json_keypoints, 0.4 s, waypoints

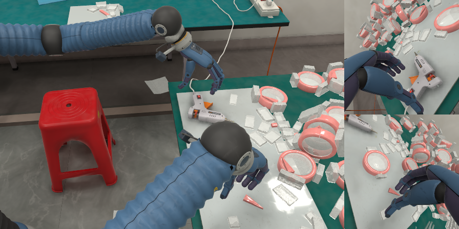R 971 -178 115, -6 -3 -100, 83 55 -7, 46, tips 15 11 144, 23 72 142, 6 72 142, -10 73 137. L 953 213 97, 1 0 -100, -95 31 0, 89, tips 15 10 142, 23 -93 142, 6 -93 142, -11 -94 138. Camera 777 -582 742, 9 72 -69, 99 -12 1
{"right": {"points": [978.3, -174.8, 234.3, 943.3, -196.2, 116.8, 998.1, -160.1, 112.3], "thumb": [15.3, 10.9, 144.1], "index": [22.9, 71.5, 142.1], "middle": [5.9, 71.9, 142.1], "ring": [-10.4, 73.0, 137.4]}, "left": {"points": [952.5, 212.8, 217.2, 901.5, 230.3, 97.0, 1004.7, 196.6, 97.4], "thumb": [15.1, 10.4, 141.5], "index": [23.1, -92.9, 142.1], "middle": [5.7, -93.5, 141.9], "ring": [-10.7, -94.0, 137.5]}}

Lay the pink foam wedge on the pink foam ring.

{"right": {"points": [1036.3, -152.7, 190.4, 1004.5, -178.3, 72.9, 1054.8, -137.3, 68.4], "thumb": [15.1, 10.5, 143.6], "index": [22.9, 71.6, 142.3], "middle": [5.9, 72.0, 142.1], "ring": [-10.4, 72.9, 137.4]}, "left": {"points": [875.5, 245.2, 265.5, 823.9, 262.6, 145.6, 927.2, 228.9, 145.5], "thumb": [15.2, 10.6, 141.5], "index": [23.1, -92.3, 142.1], "middle": [5.7, -93.9, 141.9], "ring": [-10.9, -94.2, 137.4]}}
